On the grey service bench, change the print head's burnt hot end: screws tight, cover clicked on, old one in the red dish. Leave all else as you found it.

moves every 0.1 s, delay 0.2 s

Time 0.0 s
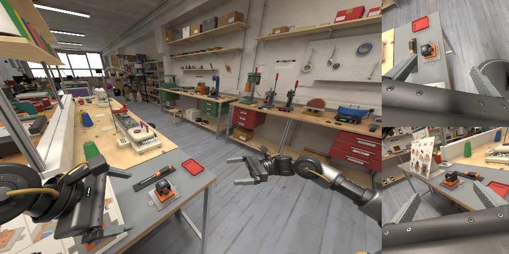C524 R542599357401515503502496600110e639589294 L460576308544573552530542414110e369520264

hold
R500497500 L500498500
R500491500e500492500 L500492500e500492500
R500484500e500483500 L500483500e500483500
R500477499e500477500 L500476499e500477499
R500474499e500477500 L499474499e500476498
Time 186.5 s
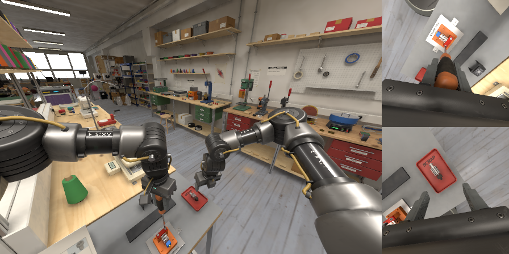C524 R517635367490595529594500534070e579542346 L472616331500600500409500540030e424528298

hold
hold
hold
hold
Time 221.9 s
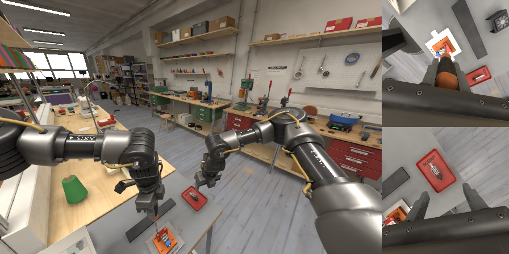C524 R516635367489595529594500534070e578541346 L466617326500600500496500600029e416528297

L500500500500443500500e500500500
L499500500500447500500
L499503499500466500500
L500505499500489500500
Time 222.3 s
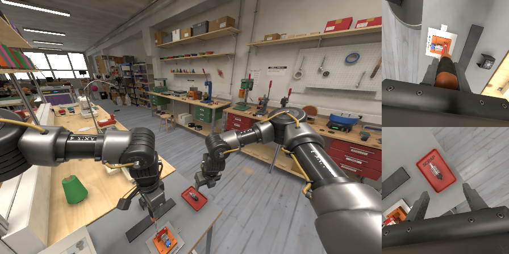C524 R516635367489595529594500534070e578541346 L466618326500600500425500566029e416528296

L500504500500519500500e502496499
L500503500500542500500e506490498
L500503499500553500500
L500503499500555501500
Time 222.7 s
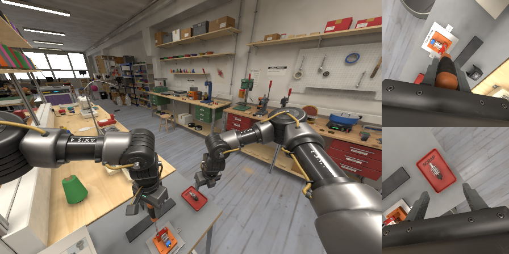C524 R516635367489595529594500534070e578541346 L466619326500600500413500550029e416529297

L500503500500556501500
L500503500500556500500
L500503500500556500500
L500503499500556500500
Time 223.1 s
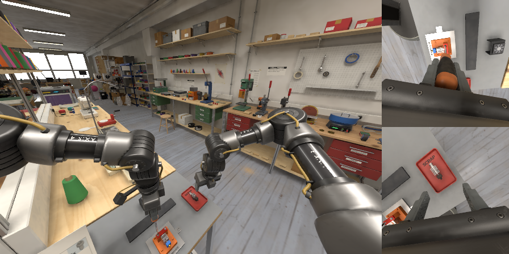C524 R516635367489595529594500534070e578542346 L466619326500600500472500596029e417525296

L500503499500556500500
L499502500500556500500
L499502500500555500500e509489496
L499502499500556500500
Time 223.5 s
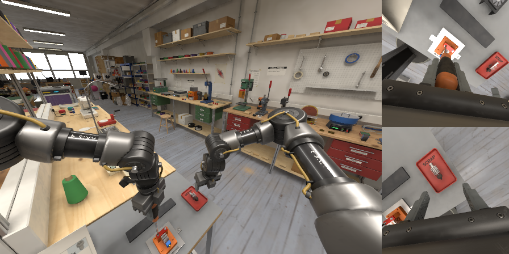C524 R516635367489595529594500534070e578542346 L466619326500600500539500592029e419521295

L500502499500555501500
L500502500500555501500
L499502500500555500500e511490496
L499502500500555500500
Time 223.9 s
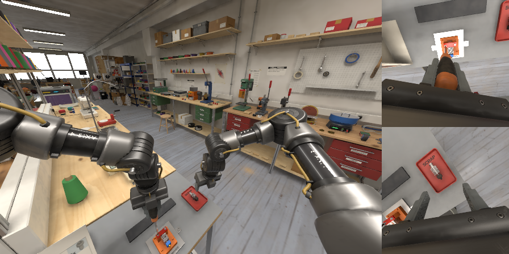C524 R516635367489595529594500534070e578542346 L466619326500600500596500529029e422517293

L499502500500556500500e505497499
L500502500500555500500
L499502500500555500500e499502501
L499502500500556500500
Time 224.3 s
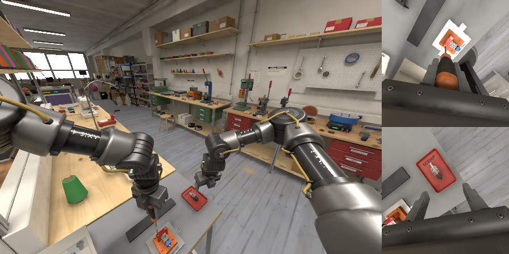C524 R516635367489595529594500534070e578542346 L466619326500600500588500453029e425513291

L499502500500555500500e502500500
L500502500500556500500e501502501
L500502500500555500500e500503502
L500502500500555500500e499503502
